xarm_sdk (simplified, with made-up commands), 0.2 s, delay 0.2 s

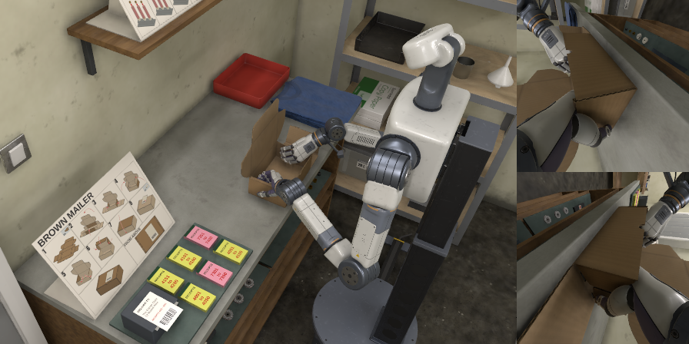R 492 -103 26, 77 -10 -63, 6 99 -8, 0, tips 14 41 123, 22 55 124, 4 55 125, -12 53 121, -27 55 109. L 487 121 32, 74 15 -66, -13 99 7, 7, tips 17 -36 123, 21 -58 124, 5 -59 124, -13 -58 122, -27 -59 109. Base. Camera -48 1267 1346, 31 -65 -69, -88 -48 5
right.set_servo_cartesian([492.3, -103.1, 25.9, -172.8, 50.3, -178.0])
right.set_gripper_position(0)
right.move_thumb(14.4, 41.2, 122.6)
right.move_index(21.6, 54.7, 124.3)
right.move_middle(4.4, 54.8, 124.6)
right.move_ring(-12.3, 53.0, 121.2)
right.move_little(-27.1, 55.3, 109.1)
left.set_servo_cartesian([486.8, 120.5, 32.2, 173.5, 48.6, -177.5])
left.set_gripper_position(65)
left.move_thumb(16.7, -36.1, 123.1)
left.move_index(21.4, -58.2, 124.2)
left.move_middle(4.6, -58.8, 123.7)
left.move_ring(-12.5, -58.1, 122.0)
left.move_little(-27.0, -59.4, 109.5)
base.move(0.0, 0.0, 0.0)

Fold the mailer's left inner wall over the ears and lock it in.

right.set_servo_cartesian([492.3, -102.6, 24.1, -172.7, 50.2, -177.8])
right.set_gripper_position(5)
right.move_thumb(15.3, 55.3, 116.6)
right.move_index(20.4, 43.3, 119.3)
right.move_middle(4.4, 53.6, 124.2)
right.move_ring(-12.0, 51.5, 120.2)
right.move_little(-27.0, 55.2, 109.0)
left.set_servo_cartesian([486.7, 121.0, 30.6, 175.1, 52.1, -177.5])
left.set_gripper_position(105)
left.move_thumb(15.5, -33.9, 123.3)
left.move_index(21.4, -60.4, 124.2)
left.move_middle(4.6, -60.8, 123.6)
left.move_ring(-12.5, -61.0, 121.9)
left.move_little(-26.9, -62.3, 109.5)
